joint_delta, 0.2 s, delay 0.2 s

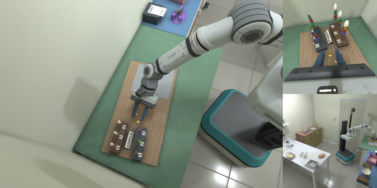R joints -42 61 80 -105 -43 -125, 482 579 66, -21 71 -68, 96 28 0, 35. Torso joints 478. Camera 275 721 900, 30 -26 -92, -73 -68 -5

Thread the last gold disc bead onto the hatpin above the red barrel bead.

R496509492505505500500
